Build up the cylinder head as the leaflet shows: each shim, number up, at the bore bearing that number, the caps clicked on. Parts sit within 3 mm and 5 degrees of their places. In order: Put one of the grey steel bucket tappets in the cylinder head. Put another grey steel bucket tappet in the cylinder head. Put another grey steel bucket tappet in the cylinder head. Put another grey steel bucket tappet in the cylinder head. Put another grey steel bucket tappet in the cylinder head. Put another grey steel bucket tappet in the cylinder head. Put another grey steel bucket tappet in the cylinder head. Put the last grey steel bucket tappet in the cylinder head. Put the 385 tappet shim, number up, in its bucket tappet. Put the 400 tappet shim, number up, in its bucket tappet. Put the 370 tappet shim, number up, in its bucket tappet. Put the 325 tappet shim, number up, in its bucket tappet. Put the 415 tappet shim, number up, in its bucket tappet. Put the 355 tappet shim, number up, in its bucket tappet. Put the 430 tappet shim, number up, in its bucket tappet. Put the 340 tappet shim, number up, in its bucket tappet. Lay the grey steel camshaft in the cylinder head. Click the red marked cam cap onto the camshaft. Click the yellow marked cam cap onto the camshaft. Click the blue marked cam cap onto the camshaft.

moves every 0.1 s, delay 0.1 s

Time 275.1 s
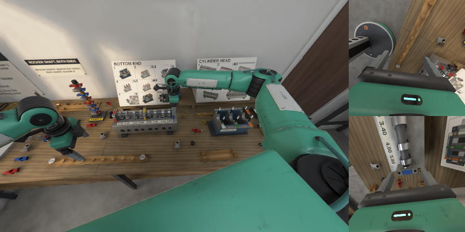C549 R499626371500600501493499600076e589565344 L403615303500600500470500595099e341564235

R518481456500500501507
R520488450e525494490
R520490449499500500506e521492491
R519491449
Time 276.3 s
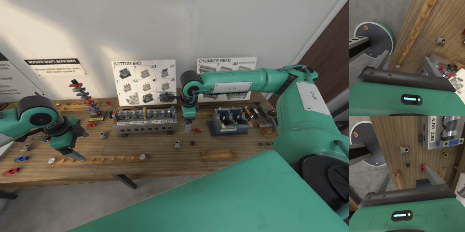C549 R514611332499600501493499600100e607558336 L403614303500600500470500595099e341564235

hold
hold
hold
hold
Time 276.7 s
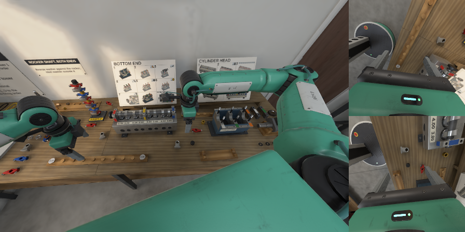C549 R514611332499600501493499600100e607558336 L403614303500600500470500595099e341564235

hold
hold
hold
hold
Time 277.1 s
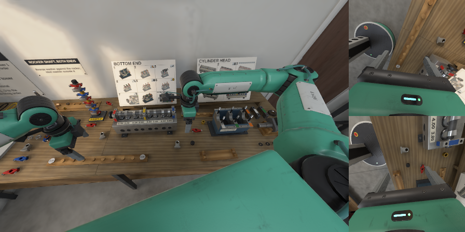C549 R514611332499600501493499600100e607558336 L403614303500600500470500595099e341564235

done
